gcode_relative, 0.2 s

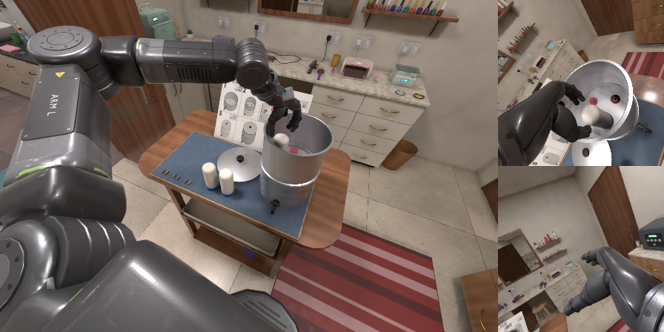R 282 -368 1373, 75 60 -30, 67 -67 32, 96, tips 15 -12 123, 21 106 124, 4 106 125, -13 107 122, -28 104 102. L 497 204 1125, 0 0 -100, -88 48 0, 51, tips 12 -13 124, 24 -80 126, 6 -79 125, -10 -40 66, -21 -39 59. Base. Head 30 48. Camera 60 73 1472, 58 32 -75, 50 -87 2

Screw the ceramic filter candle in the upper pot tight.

T1 G91 G1 X-0.9 Y-0.7 Z-0.1
T2 G91 G1 X-1.3 Y-0.7 Z0.8 A0.3 B0.1 C18.9 S53.6
T2 M100 (thumb) 0.9 -0.3 0.6
